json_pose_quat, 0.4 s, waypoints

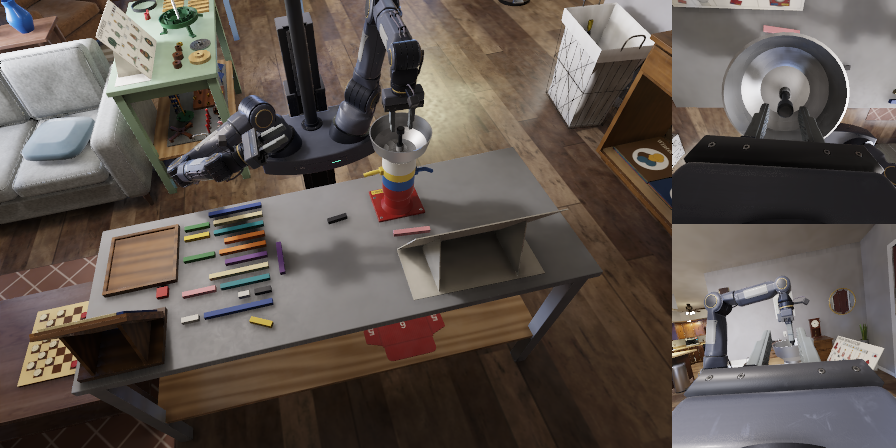R 420 -118 402, 3 93 38, 100 0 -9, 36. L 433 232 357, 0 0 -100, -8 -100 0, 42. Base. Camera 1373 -90 1151, -62 6 -78, 20 98 -8
{"right": {"position": [0.420, -0.118, 0.402], "rotation": [0.605, -0.418, -0.369, -0.568], "gripper": 0.036}, "left": {"position": [0.433, 0.232, 0.357], "rotation": [0.001, -0.999, 0.041, -0.002], "gripper": 0.042}, "base": [0.000, 0.000, 0.000]}

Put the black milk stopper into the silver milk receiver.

{"right": {"position": [0.420, -0.118, 0.401]}, "left": {"position": [0.411, 0.288, 0.407], "rotation": [0.002, -0.999, 0.041, -0.001]}}
